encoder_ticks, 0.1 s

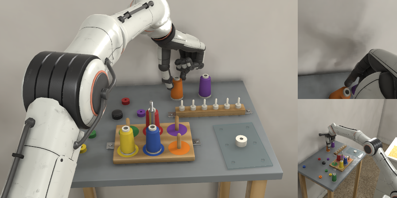R joints 13 47 54 -36 53 22, 859 -231 66, 1 -1 -100, 78 -63 2, 23, tips 21 35 177, 22 98 178, 9 61 105, -14 57 94, -30 55 84. Torso joints 342. Camera -87 -207 627, 83 6 -55, 4 -100 -5
2200,2580,2665,1641,2654,2298,23,21,35,177,22,98,178,9,61,105,-14,57,94,-30,55,84,342

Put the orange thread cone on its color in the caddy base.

2200,2580,2666,1641,2654,2299,20,21,38,177,22,94,178,9,62,105,-14,57,93,-30,55,84,342
